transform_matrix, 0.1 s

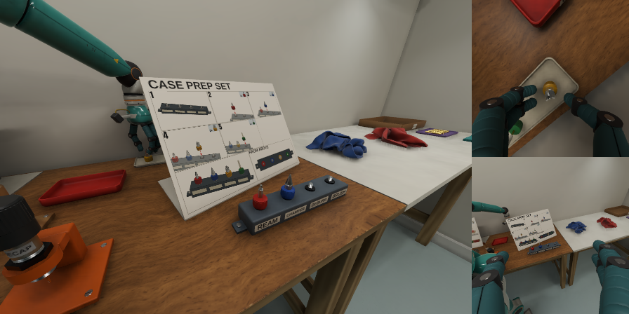R 277 -248 430, 57 74 -35, 78 -62 -4, 126, tips 0 -75 146, 12 74 147, -12 74 147. L 374 648 52, 0 0 -100, -32 95 -1, 41, tips 0 30 145, 12 -29 146, -12 -29 147. Head 41 22. Camera 179 60 236, 70 60 -38, 65 -76 0
right matrix: 0.244 0.782 0.574 0.277 0.252 -0.623 0.741 -0.248 0.937 -0.036 -0.349 0.430; gripper: 0.126; thumb: 0.000 -0.075 0.146; index: 0.012 0.074 0.147; middle: -0.012 0.074 0.147
left matrix: -0.949 -0.316 0.003 0.374 -0.316 0.949 -0.005 0.648 -0.001 -0.005 -1.000 0.052; gripper: 0.041; thumb: 0.000 0.030 0.145; index: 0.012 -0.029 0.146; middle: -0.012 -0.029 0.147
head: 0.708 0.391

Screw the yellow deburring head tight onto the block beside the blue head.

right matrix: 0.243 0.782 0.574 0.277 0.253 -0.622 0.741 -0.248 0.937 -0.035 -0.349 0.430
left matrix: -0.949 -0.315 0.004 0.373 -0.315 0.949 -0.004 0.648 -0.003 -0.005 -1.000 0.031; thumb: 0.000 0.029 0.145; middle: -0.012 -0.030 0.146
